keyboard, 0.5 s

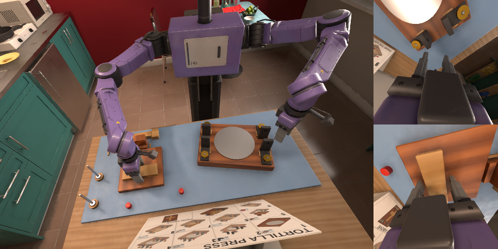R -248 659 333, 0 100 1, -13 -1 99, 66. L 302 557 404, 0 100 0, 76 0 64, 38. Base. Camera 709, -7 76 65, 100 9 0

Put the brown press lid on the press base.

R> f2 x40
